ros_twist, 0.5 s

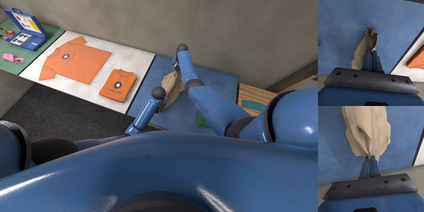R 712 -231 1011, 14 -3 -99, 48 88 4, 4. L 420 -55 1012, 21 -8 -97, 48 87 3, 5. Base. Head -6 67. Camera 88 -6 1735, 38 -4 -92, -11 -99 0

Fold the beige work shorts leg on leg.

right_twist: {linear: {x: 0.016, y: -0.011, z: 0.102}, angular: {x: 0.11, y: -0.09, z: -0.23}}
right_gripper: {position: 0.000}
left_twist: {linear: {x: 0.041, y: 0.018, z: 0.098}, angular: {x: 0.13, y: -0.08, z: -0.23}}
left_gripper: {position: 0.007}
cmd_vel: {linear: {x: 0.000, y: 0.000}, angular: {z: 0.000}}
head: {pan: 0.00, tilt: 0.00}
